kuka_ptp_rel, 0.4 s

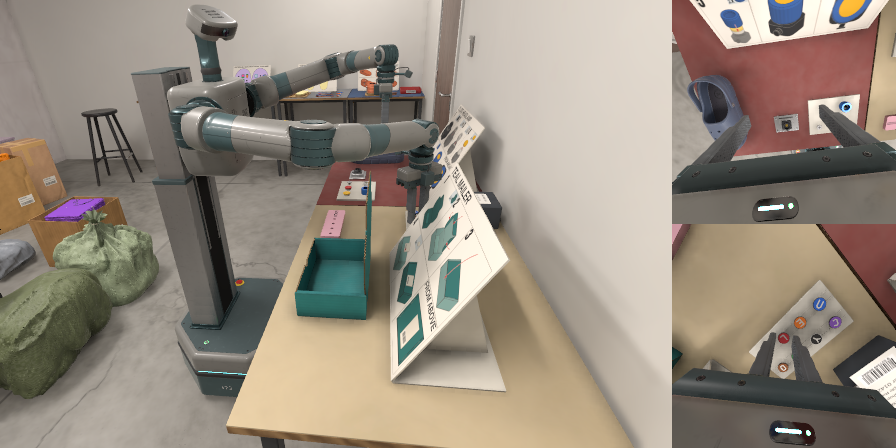R joints 91 32 -96 76 -88 85 -80, 722 -228 859, 0 0 -100, 83 55 0, 30. L joints 106 41 -92 95 -77 98 -125, 627 242 1030, 0 0 -100, 0 -100 0, 128. Torso joints 631. Base. Camera 599 -1240 1367, -11 88 -46, 99 10 -4

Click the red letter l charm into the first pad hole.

R: PTP_REL {A1 -0.84, A2 -0.08, A3 -0.19, A4 -0.09, A5 -0.54, A6 -0.79, A7 0.05}
R: GRIP(29.0)
